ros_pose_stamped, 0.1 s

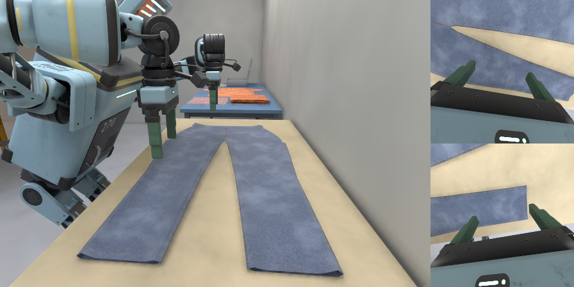R 415 -393 228, 0 0 -100, 0 -100 0, 110. L 491 34 229, 0 0 -100, 0 -100 0, 110. Base. Camera 557 -885 405, -6 94 -34, 100 7 -1
right_pose: {position: {x: 0.4153, y: -0.3928, z: 0.2285}, orientation: {x: -1.000, y: 0.000, z: 0.000, w: 0.001}}
right_gripper: {position: 0.1100}
left_pose: {position: {x: 0.4912, y: 0.0343, z: 0.2292}, orientation: {x: -1.000, y: 0.000, z: 0.000, w: 0.000}}
left_gripper: {position: 0.1100}
base: {forward: 0.0000, left: 0.0000, turn_left: 0.000}

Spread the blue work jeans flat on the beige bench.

right_pose: {position: {x: 0.4150, y: -0.3924, z: 0.2287}, orientation: {x: -1.000, y: 0.000, z: 0.000, w: 0.000}}
left_pose: {position: {x: 0.4909, y: 0.0347, z: 0.2293}, orientation: {x: -1.000, y: 0.000, z: 0.000, w: 0.000}}
base: {forward: 0.0150, left: -0.0208, turn_left: -0.012}
